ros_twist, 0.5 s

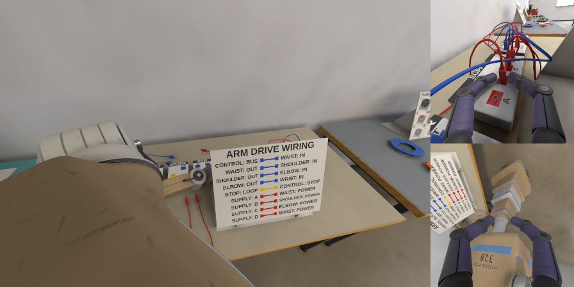R 315 -299 1224, -20 36 -91, -57 -80 -19, 28, tips 0 -23 146, 0 22 146. L 505 300 895, 95 -19 -24, -20 -98 -2, 19, tips 0 19 146, 0 -17 147. Base. Head 50 44. Camera 69 63 1471, 46 56 -69, 77 -64 0

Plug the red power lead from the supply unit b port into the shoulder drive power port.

right_twist: {linear: {x: -0.001, y: 0.000, z: 0.000}, angular: {x: 0.00, y: 0.00, z: 0.00}}
right_gripper: {position: 0.028}
right_thumb: {thumb_x: 0.000, thumb_y: 0.000, thumb_z: 0.000}
right_index: {index_x: 0.000, index_y: 0.000, index_z: 0.000}
left_twist: {linear: {x: -0.104, y: 0.021, z: 0.047}, angular: {x: 0.00, y: 0.00, z: 0.00}}
left_gripper: {position: 0.025}
left_thumb: {thumb_x: 0.000, thumb_y: -0.003, thumb_z: 0.000}
left_index: {index_x: 0.000, index_y: 0.000, index_z: 0.000}
cmd_vel: {linear: {x: 0.000, y: 0.000}, angular: {z: 0.000}}
head: {pan: 0.00, tilt: 0.00}
